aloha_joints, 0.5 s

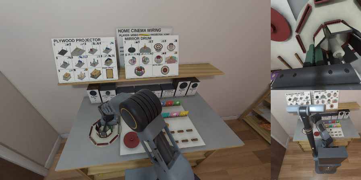R joints -38 34 102 0 44 -141, 428 285 103, 1 0 -100, 2 100 0, 3. Torso joints 481. Base. Head -6 39. Camera 25 158 740, 77 -8 -63, -10 -100 0
[-0.660, 0.585, 1.782, -0.007, 0.768, -2.453, 0.03, 0.481, 0.000, 0.000, 0.000, -0.100, 0.682]

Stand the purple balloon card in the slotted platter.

[-0.659, 0.566, 1.784, -0.007, 0.784, -2.455, 0.17, 0.481, 0.000, 0.000, 0.000, -0.100, 0.682]
